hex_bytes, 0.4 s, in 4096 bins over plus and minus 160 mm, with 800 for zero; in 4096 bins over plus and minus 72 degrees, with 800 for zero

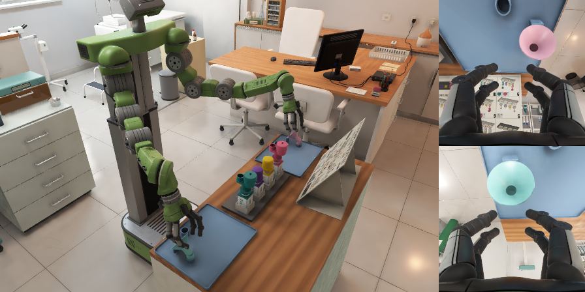R -108 831 714, 31 92 -25, 61 0 79, 48, tips 19 -32 147, 18 32 147, -18 32 147, -18 -32 147. L 385 806 1414, 29 93 -21, 57 1 82, 48, tips 18 32 147, 18 -32 147, -18 -33 147, -18 32 146. Base. Camera 952, 0 55 84, 100 1 0

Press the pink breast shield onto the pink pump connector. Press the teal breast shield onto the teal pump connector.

7FE8067FF8008008009E58008008008008008008008008008008008007BBA2E9538067D282D9EA800800800800800800800800800800800800800800800
